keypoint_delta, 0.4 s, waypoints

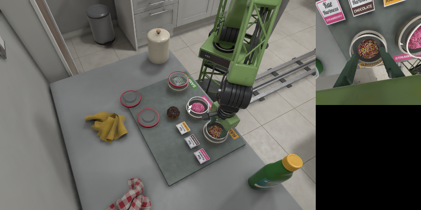R 253 765 411, 0 100 0, -46 0 89, 58. Camera 834, 0 82 57, 100 0 0

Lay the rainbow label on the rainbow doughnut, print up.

R444482510
